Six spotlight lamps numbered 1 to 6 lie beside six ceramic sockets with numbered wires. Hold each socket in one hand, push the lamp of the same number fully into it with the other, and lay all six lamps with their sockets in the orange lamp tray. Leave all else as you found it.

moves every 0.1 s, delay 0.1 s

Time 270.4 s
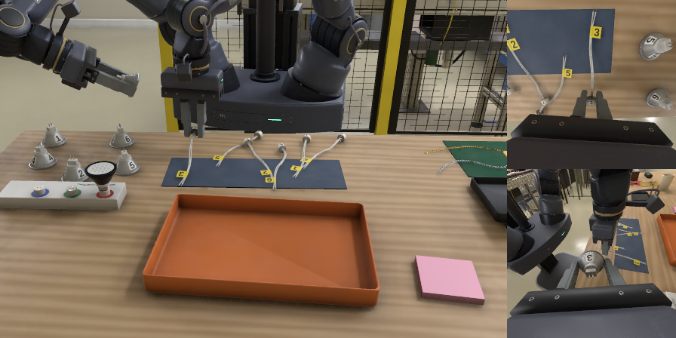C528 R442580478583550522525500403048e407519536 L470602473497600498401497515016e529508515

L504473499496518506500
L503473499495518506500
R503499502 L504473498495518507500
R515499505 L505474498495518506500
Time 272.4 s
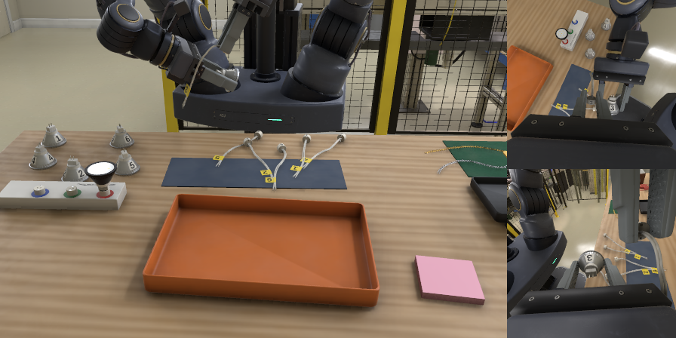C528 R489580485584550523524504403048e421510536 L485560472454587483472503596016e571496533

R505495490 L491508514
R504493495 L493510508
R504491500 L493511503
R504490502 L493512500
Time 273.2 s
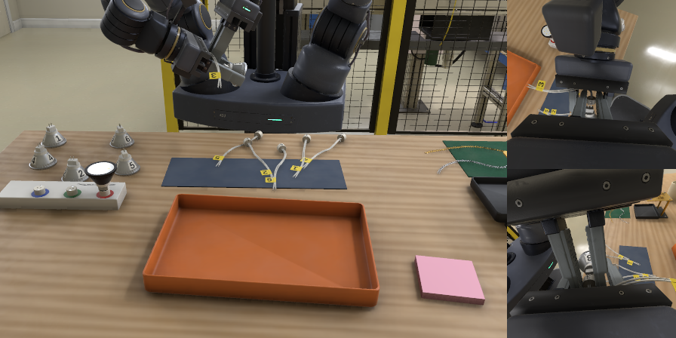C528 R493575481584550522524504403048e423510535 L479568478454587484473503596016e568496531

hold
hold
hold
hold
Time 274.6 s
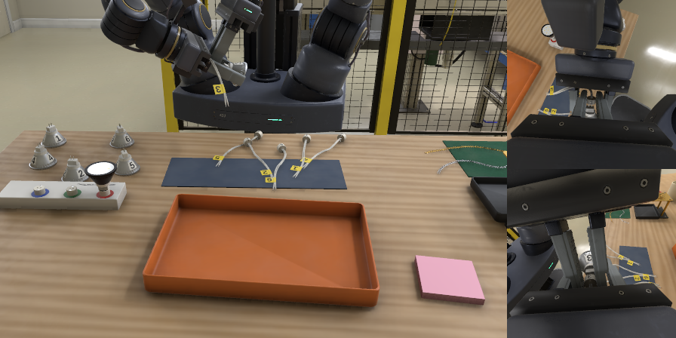C528 R493575481584550522524504403048e423510535 L480568478454587484473503596016e569496531

L503501502
L503501502
hold
hold
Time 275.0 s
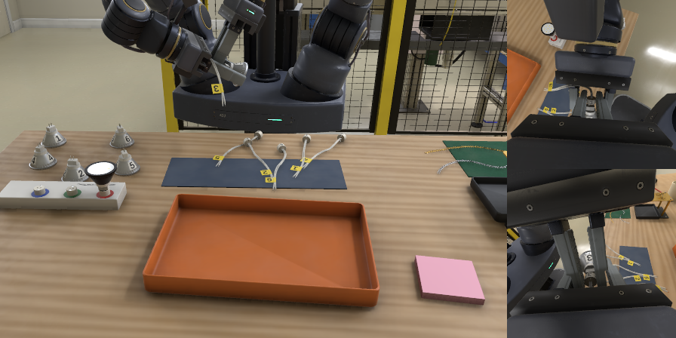C528 R493575481584550523524504403048e423510535 L481569478453587484473503596016e569496532

hold
L503502502498503499500
L506503503497505499500
L507503502501498500500
L507503501505491500500
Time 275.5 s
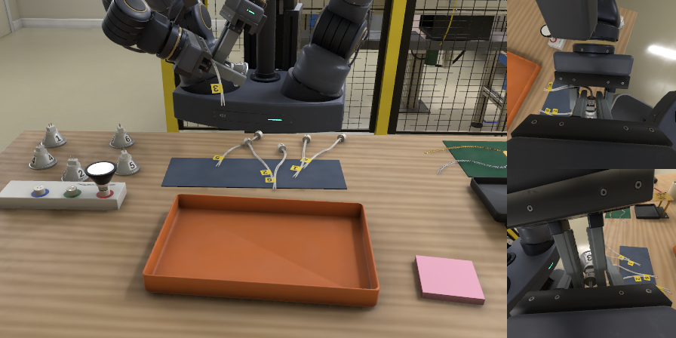C528 R493575482584550523524504403048e423510535 L481569478453586483476506597016e570496532

L506503502502498499500
L505504503497507497500
L505503502500502498500
L505503501504493500500
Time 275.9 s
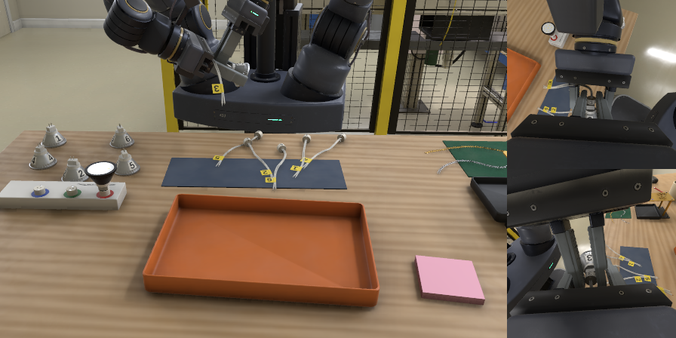C528 R494575482584550523524504403048e423510534 L482569479452586483473504596016e571496533

L505503502501498499500
L505503503497506497500
L505503502500501498500
L506504501505493499500
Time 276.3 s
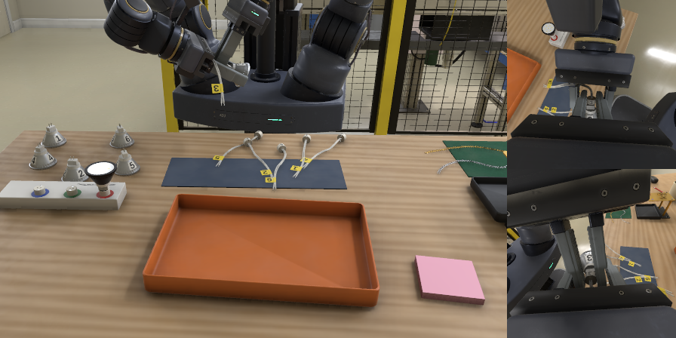C528 R494575482584550523524504403048e423510534 L482569479452586483475505597016e571496533

L506504502502498498500
L505504503497507496500
L505504502500502498500
L505503501505492500500
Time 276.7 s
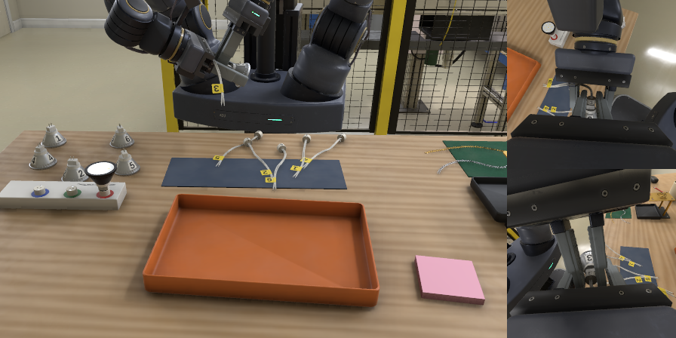C528 R494576482584550523524504403048e423510534 L483570479452586483475505597016e571496533

L504503501503495499500
L504502502499503498500
L502501502
L499500501
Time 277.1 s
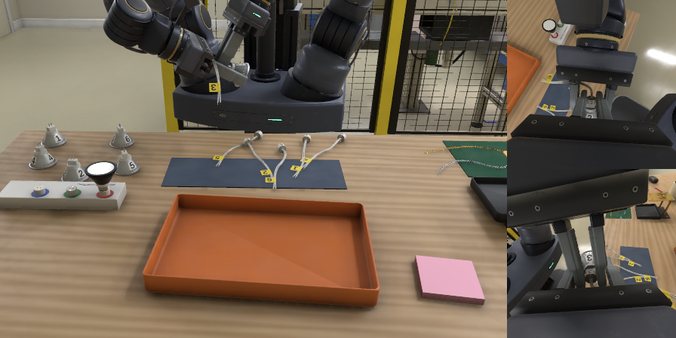C528 R494575482584550523524504403048e423510534 L483570479452586484472503596016e571496533

L497499500500499498500
L497498500
hold
hold
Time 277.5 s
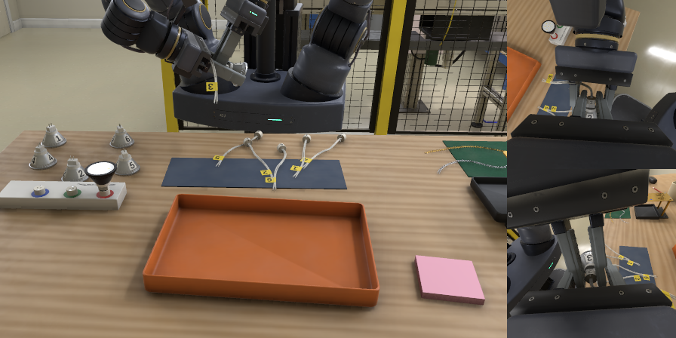C528 R493575481584550523524504403048e423510535 L482570478454587483472504596016e570496533

L500499501
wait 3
L499499501
hold
L499499502
hold
hold
R501499500500501500515
hold
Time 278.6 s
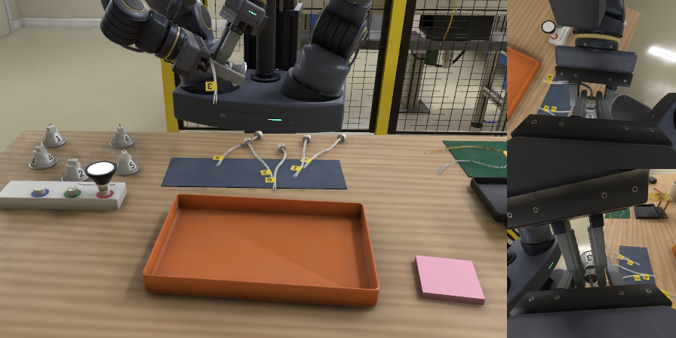C528 R493575481584550522524504403048e423510535 L482569478454587483472504596016e569496532

hold
hold
hold
hold
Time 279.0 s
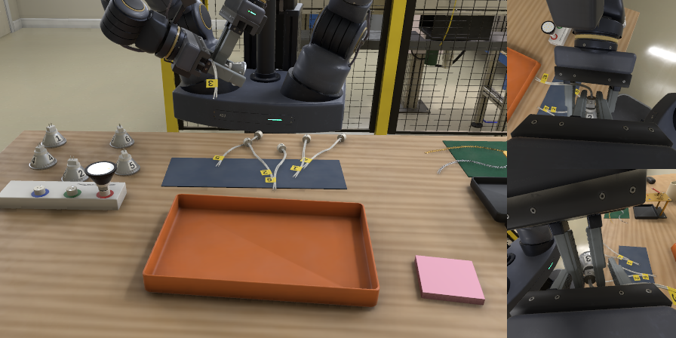C528 R493575481584550522523504403063e423510535 L481569479454587483472504596016e569496532

R493499501500500501500 L506497501
R479496501 L517493502500501500500
R466497500501501504500 L525491494499502497500
R459501501502503508500 L527494478498503493500
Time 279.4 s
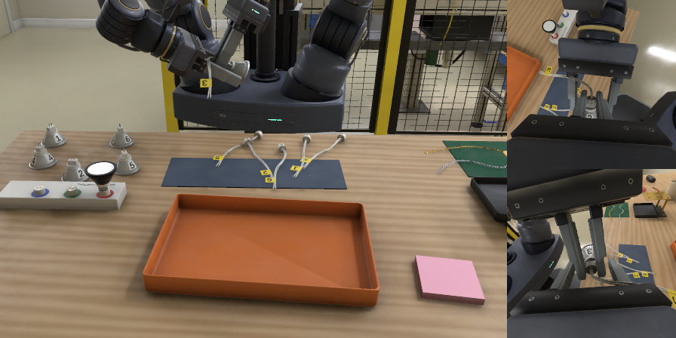C528 R491575481584550522523504403063e422509536 L483569479454587483472504596016e571495534

R457506501504505512500 L526498462498505489500
R454509501505506516500 L526502452498506487500
R454511501505507518500 L525502449497506487500
R453511502504508518500 L526503449497506487500
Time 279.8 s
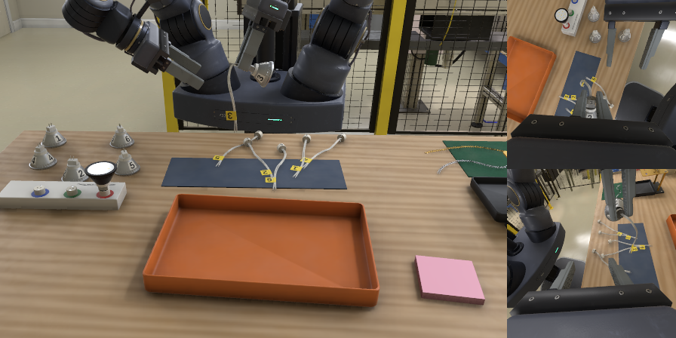C528 R471576481576562519515512402063e420507541 L495567465465592484480509598016e570498529

R453511502504508518500 L525503450497506487500
R454510502504509517500 L523504453497506487500
R453510502503510518500 L522506455498506488500
R452510502502510518500 L521507458498506489500
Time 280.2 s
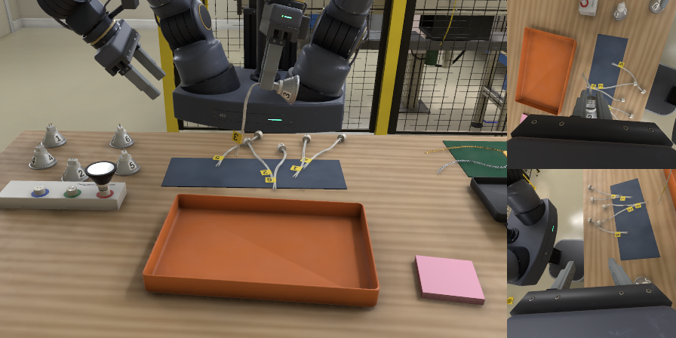C528 R451581481560579515499520402063e420504545 L506569443481597483492515598016e564504515

R453509501502510517503 L520508461498505489500
R455509501501510516500 L518509463499505490500
R456510501500510516500 L518510464499505490500
R457510501500510516500 L518510463499505490500
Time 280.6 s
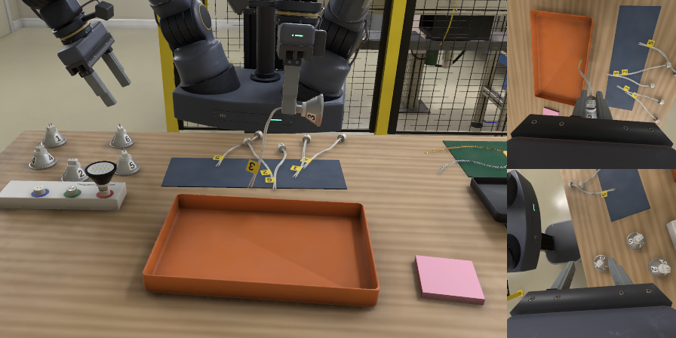C528 R431586482541591510479520404063e421503547 L514573426495598483502517599016e556513504

R460510501500509515500 L514507472499504492500
R461511501499509514500 L507504486
R464511502498509513500
R465511502498509512500
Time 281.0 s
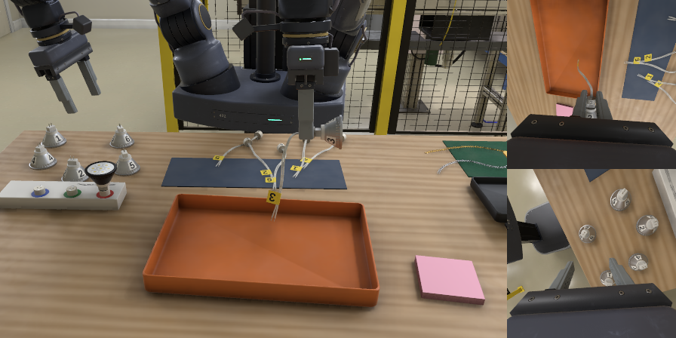C528 R413591482521598506462514409066e421502548 L519576414505598483510517598016e549523496

R465511501498509512500e497502498
R465511501498509512500
R473508501498507510500
R488503501499504505500
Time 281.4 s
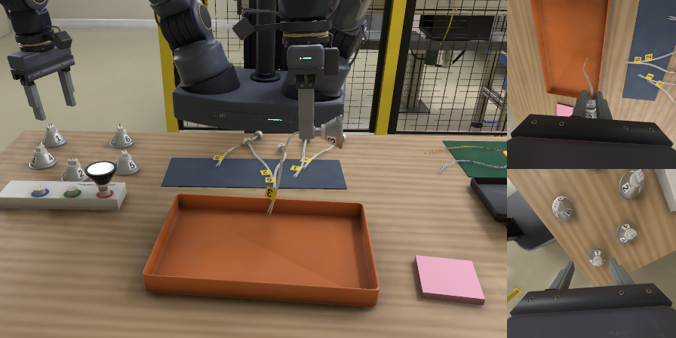C528 R398595482505600501448503415066e420503548 L519576414505598482510517598016e549523496

R498500501
hold
hold
hold
